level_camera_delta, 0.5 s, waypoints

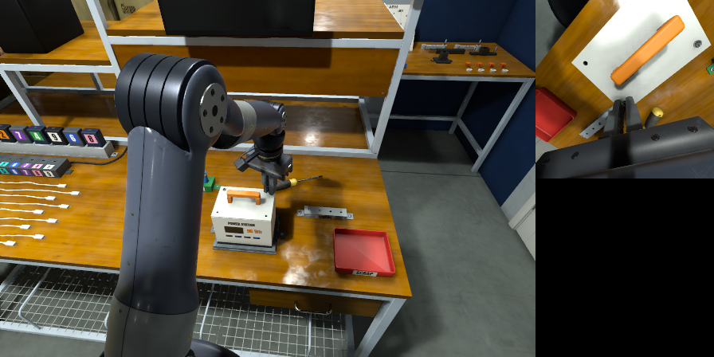R -9 560 557, 0 100 0, -85 -1 53, 7. Base. Camera 710, -2 68 73, 100 3 0

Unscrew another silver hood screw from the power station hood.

R500500500500362500493 B500500500
